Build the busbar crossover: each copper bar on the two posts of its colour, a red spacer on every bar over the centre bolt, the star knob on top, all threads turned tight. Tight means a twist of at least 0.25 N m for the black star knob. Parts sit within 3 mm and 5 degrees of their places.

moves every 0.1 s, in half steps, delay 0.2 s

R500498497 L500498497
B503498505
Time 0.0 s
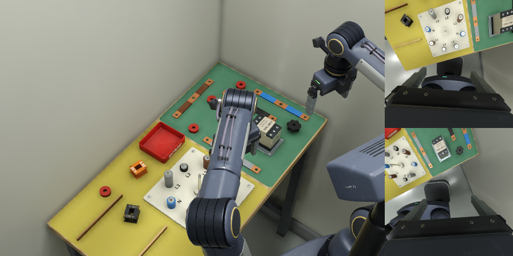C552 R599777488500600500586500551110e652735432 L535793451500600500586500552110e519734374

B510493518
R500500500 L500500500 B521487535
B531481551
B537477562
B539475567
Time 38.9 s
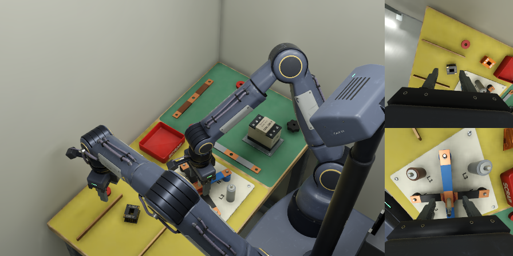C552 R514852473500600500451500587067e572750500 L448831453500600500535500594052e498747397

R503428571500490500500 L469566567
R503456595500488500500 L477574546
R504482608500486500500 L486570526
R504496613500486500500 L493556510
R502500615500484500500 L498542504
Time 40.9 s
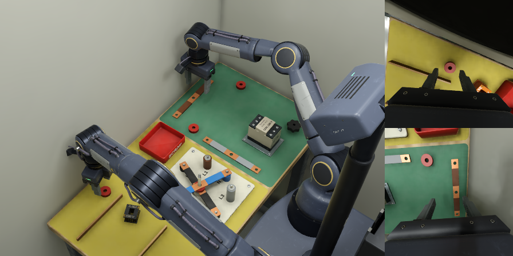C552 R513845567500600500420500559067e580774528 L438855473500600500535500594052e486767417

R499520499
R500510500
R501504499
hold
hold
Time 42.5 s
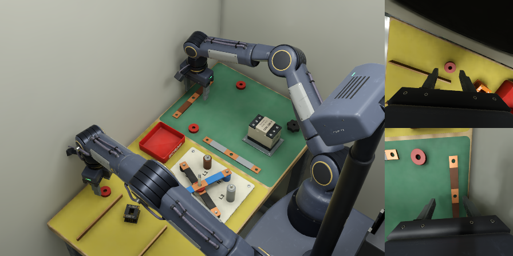C552 R512855569500600500419500559067e578779530 L438855472500600500535500594052e486767417

L504540502
L504538499
L503524497
L501512499
L501504499
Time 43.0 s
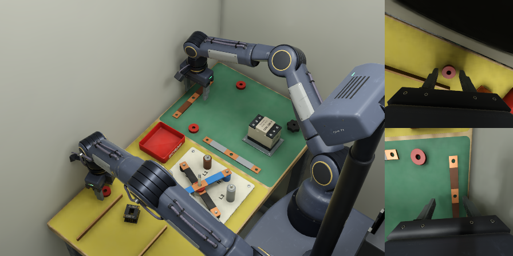C552 R512855569500600500419500559067e578779530 L439864473500600500535500594052e485770419

hold
L501500499500500500460
L501498499500500500460
L501498499500500500460
hold
L501498499500500500460
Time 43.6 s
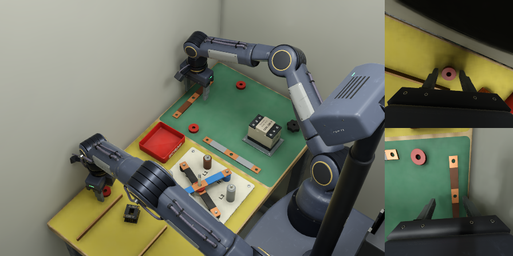C552 R512855569500600500419500559067e578779530 L439866473500600500535500594052e484771420

L501498499500500500466
hold
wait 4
L502482496
L502460496
L503426497501500499500
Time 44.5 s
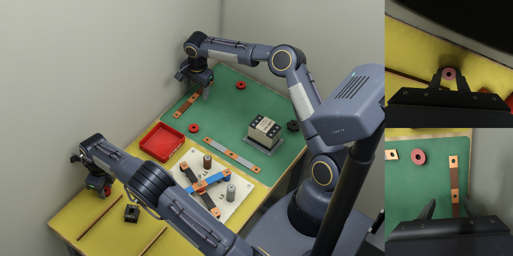C552 R512855569500600500419500559067e578779530 L439866473500600500535500594034e485771420

L507402496
L521388497500502500500
L540394496500504500500
L568412494500506500500
L591440495500508500500
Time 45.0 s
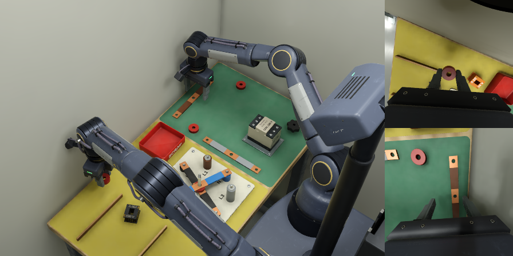C552 R512855568500600500419500559067e578779530 L442844473500600500536500593034e489762415

L608466496500512500500
L618484498499512499500
L619496496499512499500
L618498498500512500500
L619500496500514500500
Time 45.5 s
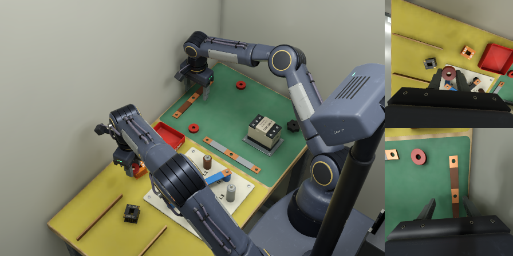C552 R512855569500600500419500559067e578779530 L467832472500600500544500590034e502747408

L616498496499512499500e529480484
L611498496500512497500
L598498497501510499500
L584500496500508500500
L571500497500508500500
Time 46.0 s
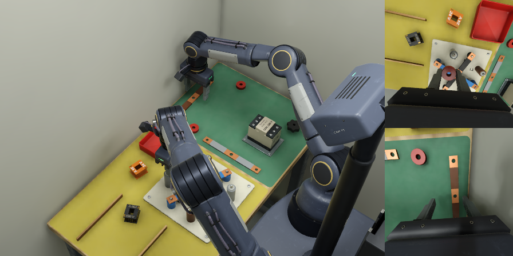C552 R512855569500600500419500559067e578779530 L494832472500600500553500585034e511740403

L555502498
L541506497501504499500
L524514497
L510516499500502500500
L503514497
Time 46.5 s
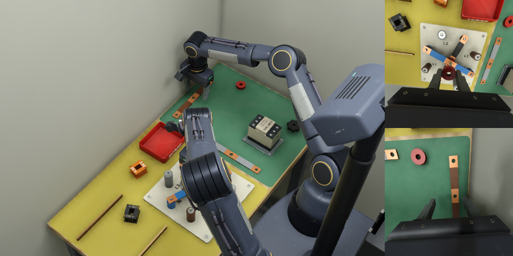C552 R512855569500600500419500559067e578779530 L512834472500600500558499581034e516738402

L500510497
hold
L500502497
hold
hold
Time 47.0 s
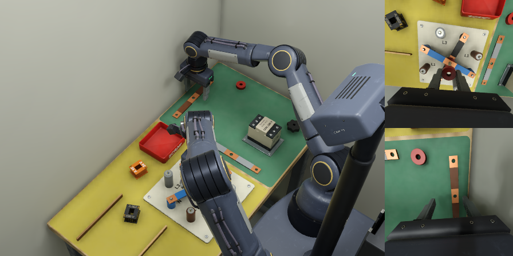C552 R512855569500600500419500559067e578779530 L513837472500600500559500581034e516739404

hold
L503504500
R500500497500500500496 L504510502
R501508501 L504518502
R503520506500502500500 L503522500
R504534507 L501528499
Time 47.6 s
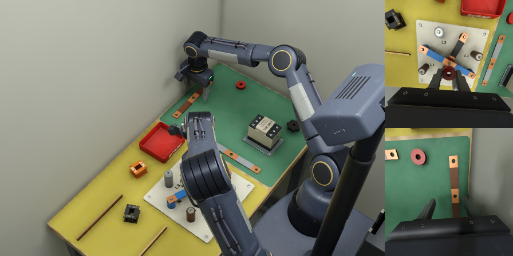C552 R512855569500600500419500559067e578779530 L513838472500600500559500581034e516739405

R503542506 L502532496
R501536501 L502540496
R501524499 L500548497
R500512497501500499500 L500544497
R500504497501500499460 L500532497
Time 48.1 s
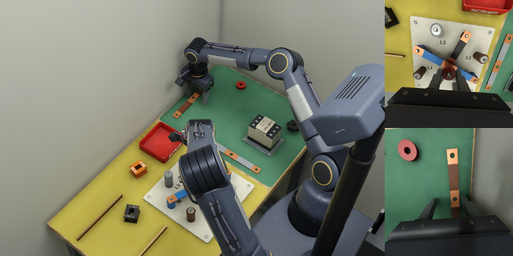C552 R512864570500600500420500560063e577783532 L514846473500600500559500581034e515741409

R500500497500500500460 L501520499
R503498497500500500460 L501512499
L501506499
R500496497500500500460
R500498497500500500461
